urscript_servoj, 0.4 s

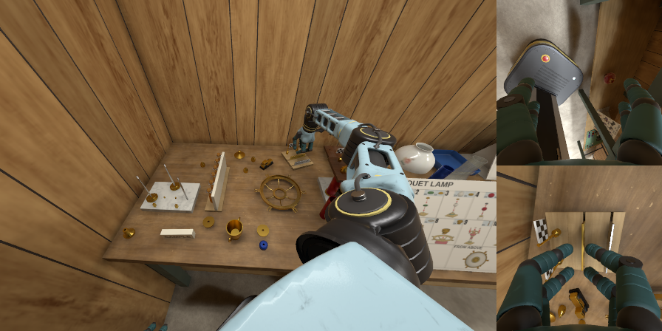R joints 49 74 -53 45 -93 71 -9, 424 -690 836, 14 -6 -99, -91 39 -15, 15, tips 19 -15 131, 19 16 131, -19 14 130, -19 -15 131. L joints -42 12 0 132 -150 81 -40, 239 171 708, 11 -37 -92, 67 -65 34, 112, tips 19 66 131, 19 -66 131, -19 -66 131, -19 66 131. Torso joints 671. Base. Head -42 45. Camera 112 -56 1374, 53 -47 -71, -67 -74 0
servoj([0.8518, 1.2973, -0.9334, 0.7932, -1.6314, 1.2464, -0.1519]) # right
rq_move(221) # right
set_thumb([0.019, -0.015, 0.131]) # right
set_index([0.019, 0.016, 0.131]) # right
set_middle([-0.019, 0.014, 0.130]) # right
set_ring([-0.019, -0.015, 0.131]) # right
servoj([-0.7289, 0.2029, 0.0030, 2.3061, -2.6181, 1.4085, -0.7030]) # left
rq_move(0) # left
set_thumb([0.019, 0.066, 0.131]) # left
set_index([0.019, -0.066, 0.131]) # left
set_middle([-0.019, -0.066, 0.131]) # left
set_ring([-0.019, 0.066, 0.131]) # left
set_torso([0.671])
set_base([0.000, 0.000, 0.0000])
set_head([-0.7314, 0.7838])

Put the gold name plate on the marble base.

servoj([0.8460, 1.2809, -0.9351, 0.7690, -1.6300, 1.2328, -0.1638]) # right
set_thumb([0.019, -0.016, 0.131]) # right
set_middle([-0.019, 0.015, 0.131]) # right
set_base([0.000, 0.000, -0.0002])
